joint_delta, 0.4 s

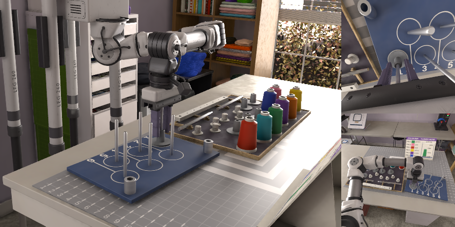R joints -27 101 85 110 78 91 96, 646 -227 52, 0 0 -100, 1 -100 0, 33. Torso joints 639. Base. Camera 1244 -1022 436, -55 77 -32, 81 59 4

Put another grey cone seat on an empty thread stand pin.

R500515479491479516504500 B500500500
